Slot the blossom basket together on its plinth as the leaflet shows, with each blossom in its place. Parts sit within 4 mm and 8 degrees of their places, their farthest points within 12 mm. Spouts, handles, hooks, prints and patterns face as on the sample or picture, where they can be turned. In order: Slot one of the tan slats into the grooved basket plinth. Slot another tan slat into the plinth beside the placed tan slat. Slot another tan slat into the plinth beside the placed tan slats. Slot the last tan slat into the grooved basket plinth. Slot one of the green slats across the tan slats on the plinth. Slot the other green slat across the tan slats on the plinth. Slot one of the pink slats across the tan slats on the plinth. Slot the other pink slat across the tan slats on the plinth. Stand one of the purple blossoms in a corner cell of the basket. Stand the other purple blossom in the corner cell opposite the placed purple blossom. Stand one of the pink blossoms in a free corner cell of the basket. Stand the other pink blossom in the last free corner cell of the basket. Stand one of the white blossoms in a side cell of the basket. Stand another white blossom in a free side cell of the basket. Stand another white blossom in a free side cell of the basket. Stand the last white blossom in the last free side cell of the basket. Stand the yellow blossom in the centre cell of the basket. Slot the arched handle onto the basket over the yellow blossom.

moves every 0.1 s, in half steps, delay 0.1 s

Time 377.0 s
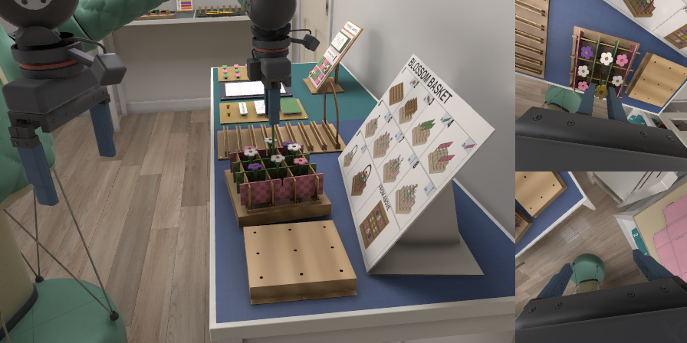C530 R441568369500600500475500403110e323490328 L502586456500600500521500402022e461514575

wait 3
L499508503
L499522503
L500532504
L500532504
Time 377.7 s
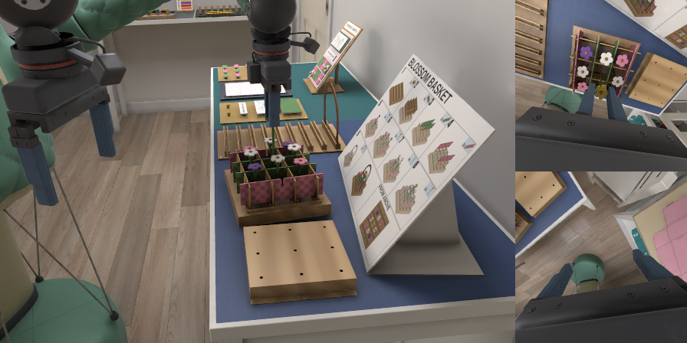C530 R441568369500600500475500403110e323490328 L502589456500600500521500402022e461515575

L499528503
L498522501
L496520501e509512484
L497520503
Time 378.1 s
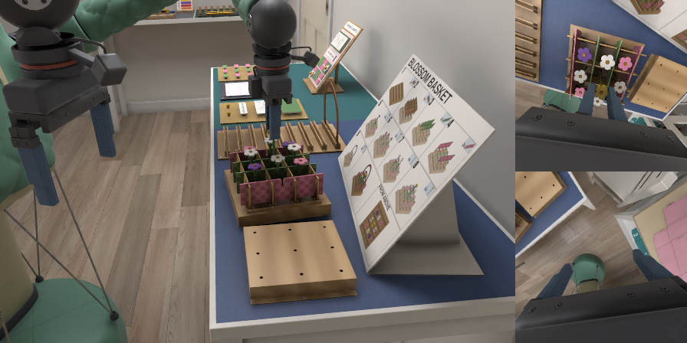C530 R441568369500600500475500403110e323490328 L502595456500600500521500402022e463518575

L499520503
L499520503
L499512503
hold
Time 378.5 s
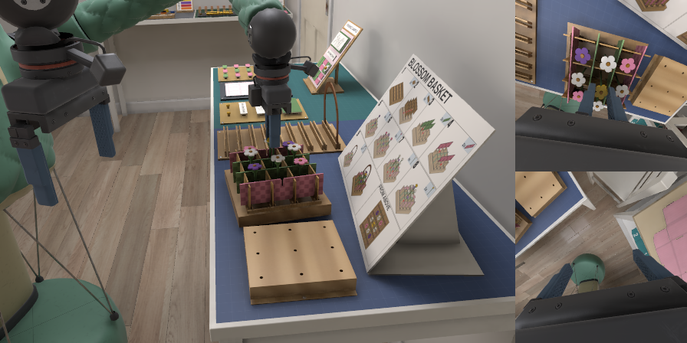C530 R441568369500600500475500403110e323490328 L502600456500600500521500402022e463519574

hold
hold
L499496503500500500514
hold
hold
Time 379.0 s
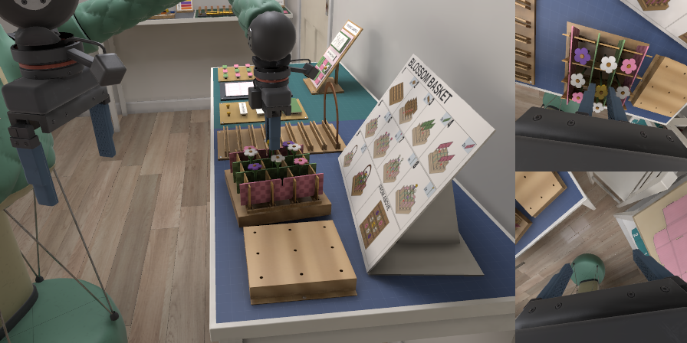C530 R441568369500600500475500403110e323490328 L502600456500600500521500402022e463520575

hold
L498490501500500500497
L499476503
L502462510500506500496
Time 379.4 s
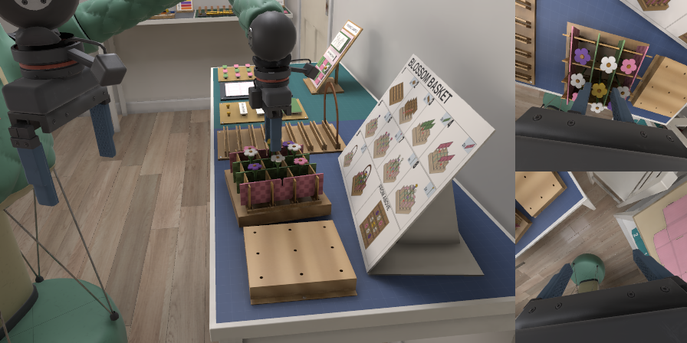C530 R441568369500600500475500403110e323490328 L502600456500600500521500402036e463519574

L510456526500514500500
L519458542500524500500e496502523
L526464554500534500500e495508532
L531470563500538500500e498514537
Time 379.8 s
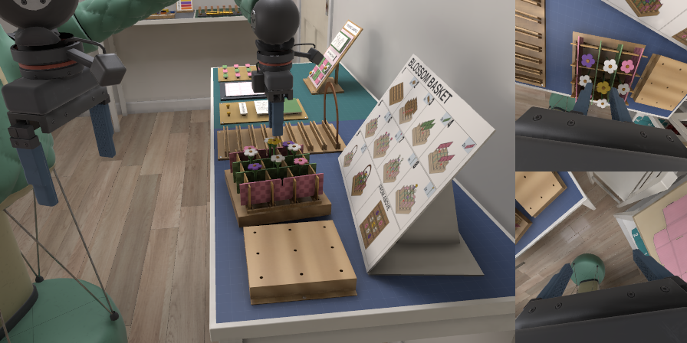C530 R441568369500600500475500403110e323490328 L504592460500600500512500401032e462518578

L532476565500540500503e499520537
L534478564500540500500e499520535
L531482563500540500500e498522533
L532482565500540500500e498522533
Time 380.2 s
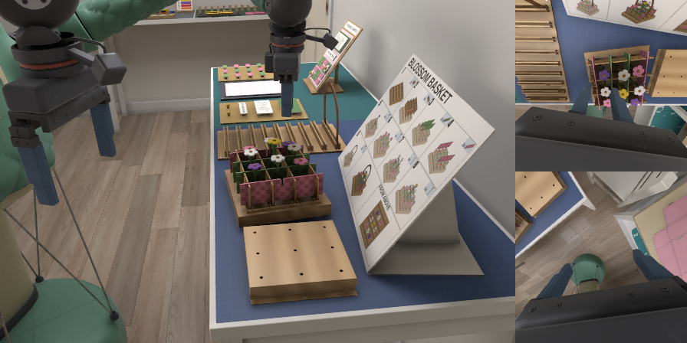C530 R441568369500600500475500403110e323490328 L511588472500600500484500401035e460520588

L532482565500540500500e498522533
L530484561500538500500e498522529
L532484565500540500500e498522529
L532484565500540500500e498520527
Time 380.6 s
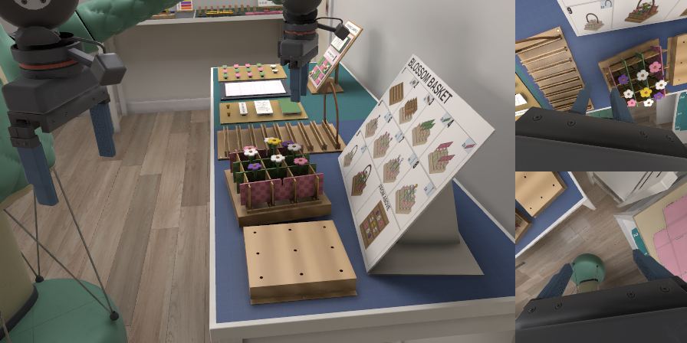C530 R441568369500600500475500403110e323490328 L518584485500600500457500410035e458523597

L531484563499540498500
L531484563499540498500
L532484565500540500500
L532482565500538500500e497514519
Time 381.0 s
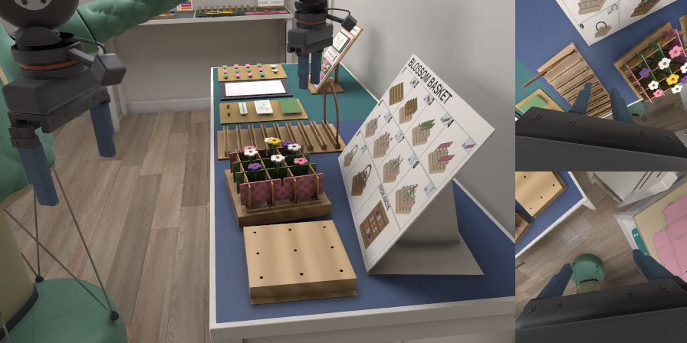C530 R441568369500600500475500403110e323490328 L525582497500600499433500426035e456526605

L531484563502540499500
L530484561502540499500
L531486563500540500500
L531488563500538500500e496516517
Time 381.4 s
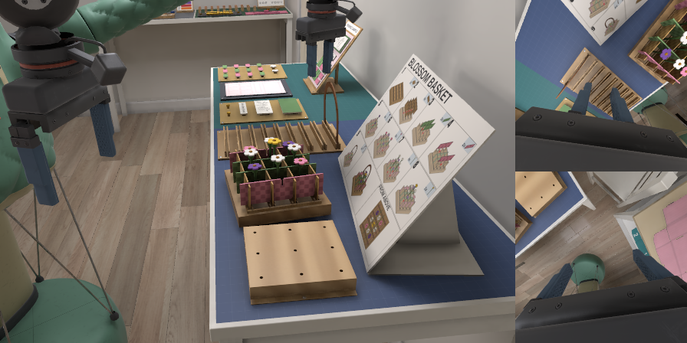C530 R441568369500600500475500403110e323490328 L532579510500600500415500447035e454529611

L531494563500538500500e497516514
L529502564500540500500e500516511
L528512560500538500500
L524524551499532498500
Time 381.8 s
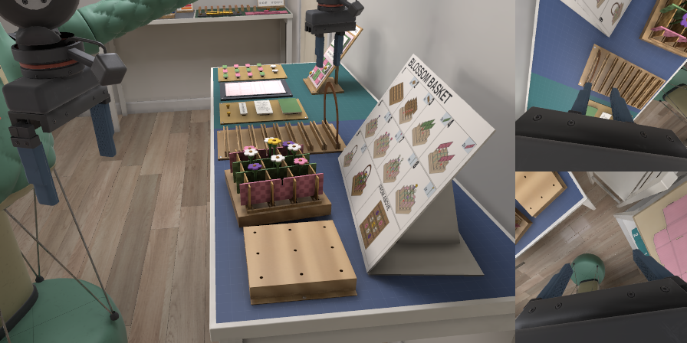C530 R441568369500600500475500403110e323490328 L538578523499600500404499473035e452531616

L518538536499522498500
L510538520502512499500
L501530508
L498516501
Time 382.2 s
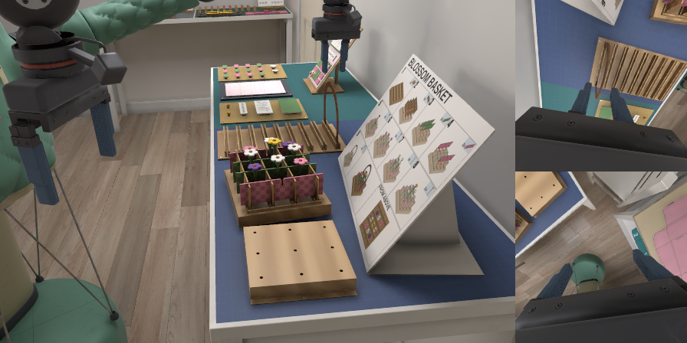C530 R441568369500600500475500403110e323490328 L543585530500600500401500490035e452536620

hold
hold
hold
hold
L498498501
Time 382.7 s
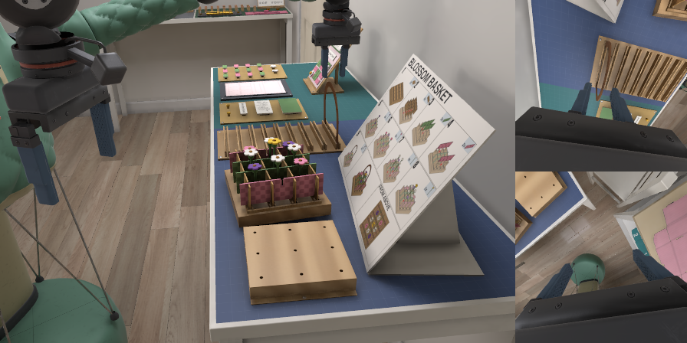C530 R441568369500600500475500403110e323490328 L543587531500600500401500490035e452537620

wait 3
L497506499
L499516498
L499526498e512512487
L500530500e509512490
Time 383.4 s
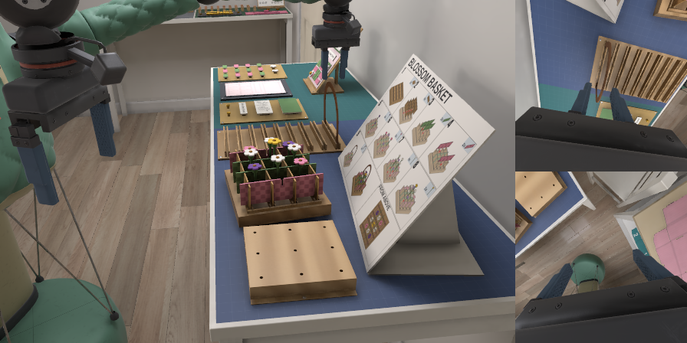C530 R441568369500600500475500403110e323490328 L543589530500600500401500490035e453538620

L498526501e509512490
L498516501
L497506499
hold
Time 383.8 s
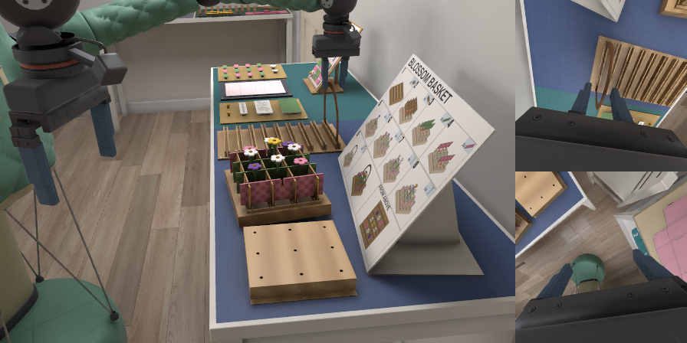C530 R441568369500600500475500403110e323490328 L543595530500600500401500490035e453539620

hold
L498496501500502500465
hold
hold
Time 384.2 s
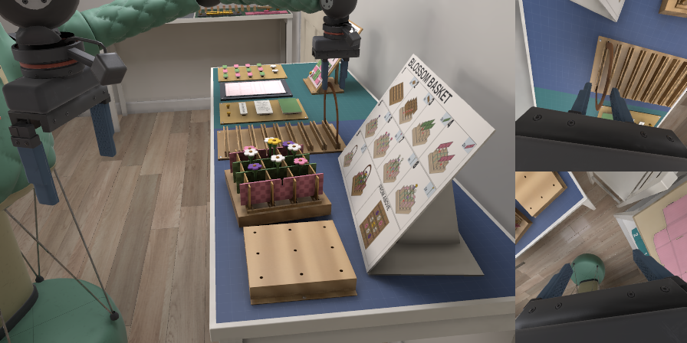C530 R441568369500600500475500403110e323490328 L543595530500600500400500491035e453540620

hold
hold
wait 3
L496480501
L496460500
